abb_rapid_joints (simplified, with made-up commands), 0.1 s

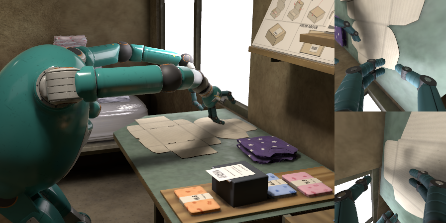R joints 117 20 -90 60 -122 45 61, 711 151 76, 67 32 -67, -61 -28 -74, 83, tips 0 -51 146, 12 50 147, -12 50 147. L joints 95 74 -76 62 -48 63 111, 657 324 54, 24 -55 -80, -31 74 -60, 20, tips 0 19 143, 12 -19 145, -12 -19 145. Torso joints 390. Base. Camera 162 -1519 571, 17 95 -27, 98 -18 0
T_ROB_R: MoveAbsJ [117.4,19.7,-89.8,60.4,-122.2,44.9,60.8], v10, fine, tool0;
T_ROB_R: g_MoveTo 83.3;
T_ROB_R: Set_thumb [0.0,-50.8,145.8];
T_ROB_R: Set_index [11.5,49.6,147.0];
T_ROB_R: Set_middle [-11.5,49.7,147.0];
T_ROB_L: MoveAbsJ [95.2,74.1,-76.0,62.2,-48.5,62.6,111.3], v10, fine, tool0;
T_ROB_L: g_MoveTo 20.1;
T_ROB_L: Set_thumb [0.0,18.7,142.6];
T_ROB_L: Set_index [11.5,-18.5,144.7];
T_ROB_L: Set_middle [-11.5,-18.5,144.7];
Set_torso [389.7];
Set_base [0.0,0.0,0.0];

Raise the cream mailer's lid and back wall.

T_ROB_R: MoveAbsJ [115.4,18.4,-90.4,59.0,-124.4,43.6,62.0], v150, fine, tool0;
T_ROB_R: g_MoveTo 83.7;
T_ROB_R: Set_thumb [0.0,-50.9,146.1];
T_ROB_R: Set_index [11.5,50.0,146.9];
T_ROB_R: Set_middle [-11.5,50.3,146.9];
T_ROB_L: MoveAbsJ [93.7,74.0,-76.0,63.0,-48.4,61.0,110.9], v100, fine, tool0;
T_ROB_L: g_MoveTo 33.8;
T_ROB_L: Set_thumb [0.0,26.2,145.1];
T_ROB_L: Set_index [11.5,-24.9,146.6];
T_ROB_L: Set_middle [-11.5,-24.9,146.6];
Set_base [-0.2,-0.1,0.0];
